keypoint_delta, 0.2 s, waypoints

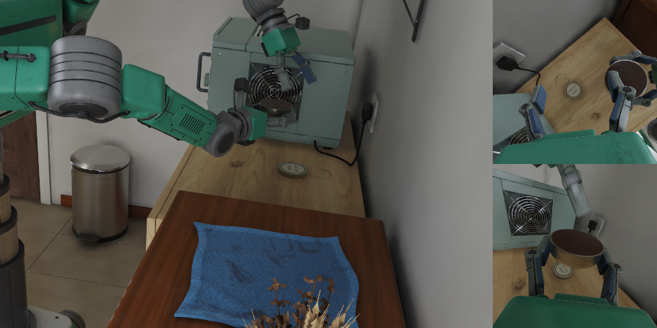R 110 403 1182, 62 1 78, 78 -1 -62, 71. L 162 352 1250, 48 80 -35, -58 -1 -81, 96. Camera 592, 4 41 91, 99 -10 0

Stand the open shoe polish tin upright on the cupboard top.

R500500500513500489487500509 L468495458502500499502499499
